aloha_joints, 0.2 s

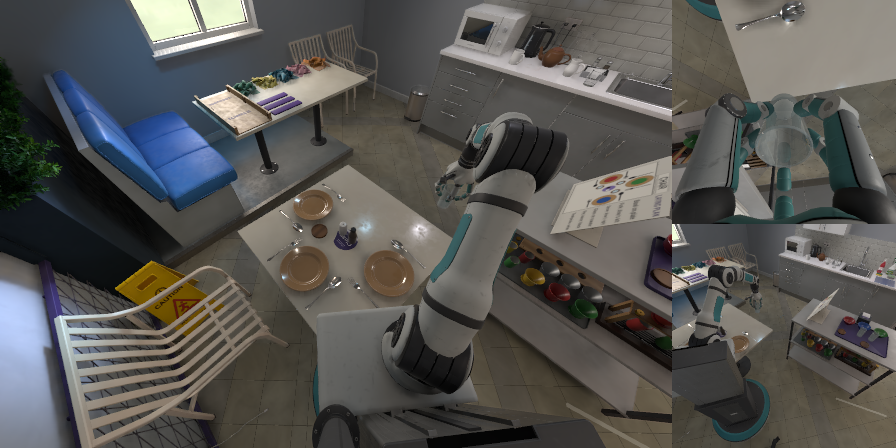R joints 31 42 79 0 59 -3, 602 -329 289, 0 -1 -100, 88 -47 0, 48, tips 0 -33 146, 31 -11 146, 19 26 147, -19 26 146, -30 -11 146. Torso joints 751. Base. Head -5 54. Camera 16 179 947, 58 -5 -81, -9 -100 0
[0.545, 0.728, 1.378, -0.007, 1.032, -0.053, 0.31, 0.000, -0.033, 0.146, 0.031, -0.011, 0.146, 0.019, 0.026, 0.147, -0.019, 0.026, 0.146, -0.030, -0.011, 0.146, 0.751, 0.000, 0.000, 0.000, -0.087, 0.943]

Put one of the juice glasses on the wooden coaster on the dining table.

[0.545, 0.727, 1.380, -0.006, 1.032, -0.054, 0.21, 0.000, -0.022, 0.142, 0.016, -0.005, 0.140, 0.012, 0.013, 0.141, -0.010, 0.015, 0.141, -0.016, -0.008, 0.141, 0.751, -0.007, 0.018, 0.121, -0.088, 0.942]
